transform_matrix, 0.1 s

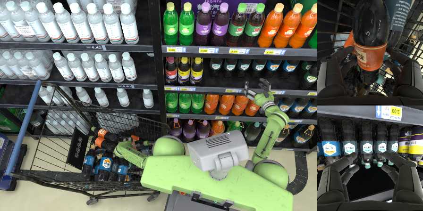R 604 -121 1190, 85 46 -25, -48 88 0, 60, tips 18 -38 147, 18 38 147, -18 38 146, -18 -37 146. L 294 548 587, 41 5 -91, -81 -44 -39, 76, tips 18 46 147, 18 -46 147, -18 -44 146, -18 46 147. Base. Camera -250 86 2432, 43 17 -88, 27 -96 -5
right matrix: -0.224 -0.479 0.849 0.604 -0.120 0.878 0.464 -0.121 -0.967 0.002 -0.254 1.190; gripper: 0.060; thumb: 0.018 -0.038 0.147; index: 0.018 0.038 0.147; middle: -0.018 0.038 0.146; ring: -0.018 -0.037 0.146
left matrix: 0.415 -0.813 0.407 0.294 -0.899 -0.436 0.047 0.548 0.139 -0.386 -0.912 0.587; gripper: 0.076; thumb: 0.018 0.046 0.147; index: 0.018 -0.046 0.147; middle: -0.018 -0.044 0.146; ring: -0.018 0.046 0.147
base: 0.000 0.000 0.000

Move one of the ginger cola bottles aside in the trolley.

right matrix: -0.225 -0.479 0.848 0.605 -0.120 0.878 0.464 -0.121 -0.967 0.002 -0.255 1.189; thumb: 0.018 -0.039 0.147; index: 0.018 0.037 0.147; middle: -0.018 0.039 0.146; ring: -0.018 -0.037 0.147
left matrix: 0.416 -0.814 0.406 0.295 -0.899 -0.436 0.047 0.548 0.139 -0.384 -0.913 0.585; gripper: 0.072; thumb: 0.018 0.043 0.147; index: 0.018 -0.044 0.147; middle: -0.018 -0.041 0.147; ring: -0.018 0.043 0.147
